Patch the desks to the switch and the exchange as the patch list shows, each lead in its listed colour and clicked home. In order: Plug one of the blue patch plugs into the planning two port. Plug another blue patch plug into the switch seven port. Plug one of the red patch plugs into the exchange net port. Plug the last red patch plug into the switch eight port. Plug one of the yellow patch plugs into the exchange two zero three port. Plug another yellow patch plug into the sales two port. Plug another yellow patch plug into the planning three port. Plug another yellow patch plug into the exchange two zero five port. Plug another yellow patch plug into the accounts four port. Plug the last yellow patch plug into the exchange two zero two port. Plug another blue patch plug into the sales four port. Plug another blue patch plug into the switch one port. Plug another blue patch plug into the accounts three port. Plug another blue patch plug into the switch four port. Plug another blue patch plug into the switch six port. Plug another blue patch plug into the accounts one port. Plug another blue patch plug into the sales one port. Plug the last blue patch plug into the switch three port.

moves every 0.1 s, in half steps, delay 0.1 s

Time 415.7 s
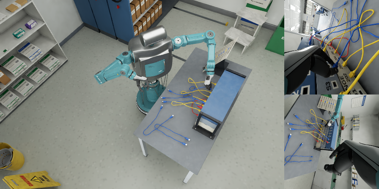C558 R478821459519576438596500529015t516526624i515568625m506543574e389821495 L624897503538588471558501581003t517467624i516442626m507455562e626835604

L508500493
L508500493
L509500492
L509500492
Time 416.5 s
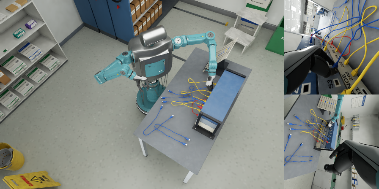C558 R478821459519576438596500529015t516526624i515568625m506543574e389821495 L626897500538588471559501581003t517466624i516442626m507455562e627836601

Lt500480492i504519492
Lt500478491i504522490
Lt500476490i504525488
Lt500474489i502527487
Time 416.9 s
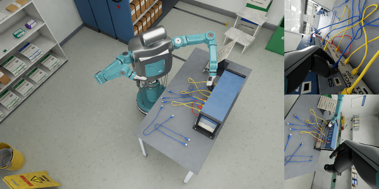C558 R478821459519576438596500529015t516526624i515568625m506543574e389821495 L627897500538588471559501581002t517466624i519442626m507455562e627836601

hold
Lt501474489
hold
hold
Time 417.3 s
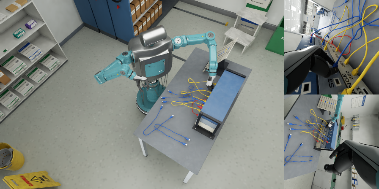C558 R478821459519576438596500529015t516526624i515568625m506543574e389821495 L627897500538588471559501581002t517465624i516442625m507455562e627836601

hold
hold
L510500494t501472488i505529486
L517500490500502500500t501471487i506530485
L523500487i506530484
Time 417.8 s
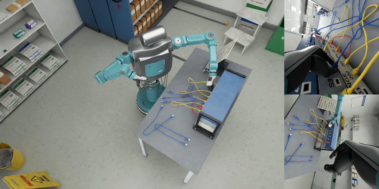C558 R477821459520576438596500529015t516526624i515568625m506543574e389821495 L627897500537588471560501580002t518465624i517442626m507455562e627836600

L524500486
L525500488498502497500t501471487i506531484
L527500487
L524502486496498498500
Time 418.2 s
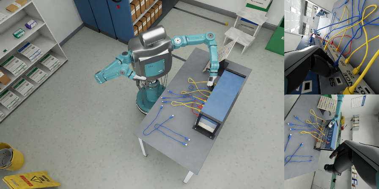C558 R477821460520576438596500529015t516526624i515568625m506543574e389821495 L628897499537588471561501579001t522465623i516442625m507455562e627837599

L522504485497494499500
hold
L523504487498498497500
hold
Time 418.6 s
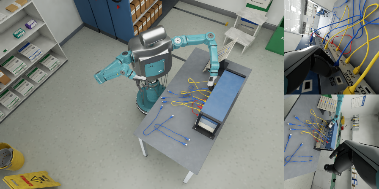C558 R477821460520576438596500529015t516526624i515568625m506543574e389821495 L629897499537589472560501580001t523465623i516443625m507455562e627837599

hold
hold
L513502495t497485495i502516494
L505500501t499500500i500501500
L504502502t500501500i500499500
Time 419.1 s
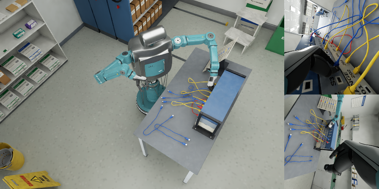C558 R477821459520576438596500529015t516526624i515568625m506543574e389821495 L629897499537588471560501580002t523465624i516442626m507455562e627836600

L503502501t500502500i500499500
L492504509t500502500i500499499
L477504520t500502500i500499499
L472504523
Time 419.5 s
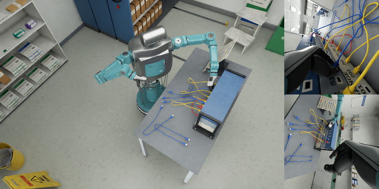C558 R478821459519576438596500529015t516526624i515568625m506543574e389821495 L628897500538588471559501580006t523468624i516439626m507455562e627836602

L477502520t500500499
L486502512t500499500
Lt499500500i500499500m500500502
Lt496501501
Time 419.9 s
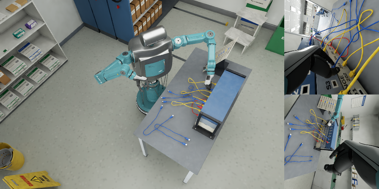C558 R478821459519576438596500529015t516526624i515568625m506543574e389821495 L624898504538588471559501580006t523468623i516438625m507455562e626835604

Lt494501501m500500505
Lt493500501i500502500m499501511
Lt495497500i500504500
Lt497496500
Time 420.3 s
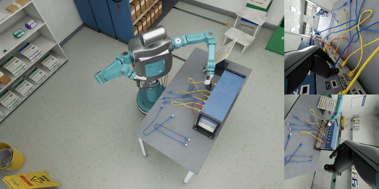C558 R478821459519576438596500529015t516526624i515568625m506543574e389821495 L624898504538588471559501580006t517469624i516438625m506456570e626835604

Lt499495500i500504500m500500502
Lt500496500i500499500
Lt500496500i500499500
Lt500496500
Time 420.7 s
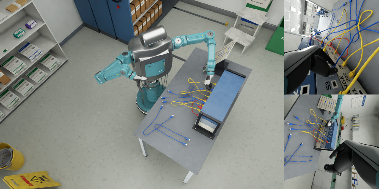C558 R478821459519576438596500529015t516526624i515568625m506543574e389821495 L623898503538588471559501580000t515463624i516440625m506457574e626835604

Lt500496500
Lt500496500
Lt500499500i500501500
Lt500493497i501509497m500500498
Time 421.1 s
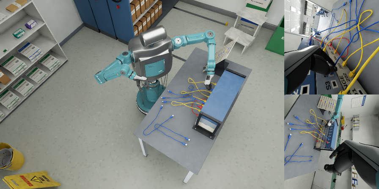C558 R478821459519576438596500529015t516526624i515568625m506543574e389821495 L624898504538588471559501580000t515460625i516439625m506457574e626835604

Lt501486494i502516494m500500497
Lt502480491i504521492m500500497
Lm500500497
Lm500500497
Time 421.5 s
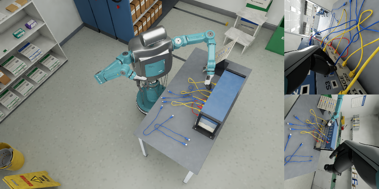C558 R478821459519576438596500529015t516526624i515568625m506543574e389821495 L624898503538588471559501580000t517458624i519442625m506456571e626835604

Lm500500497
Lm500500497
L501502497m500500497
L506502494
